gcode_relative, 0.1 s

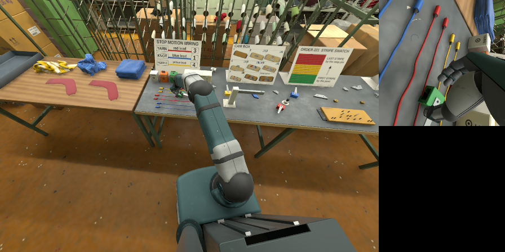R 797 121 52, 21 -41 -89, 68 72 -17, 54, tips 15 12 124, 21 81 125, 4 81 125. Base. Camera 10 162 758, 55 -9 -83, -16 -99 0

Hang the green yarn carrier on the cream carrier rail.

G91 G1 X3.1 Y-2.1 Z-6.3 A0.0 B0.0 C0.0 S53.9
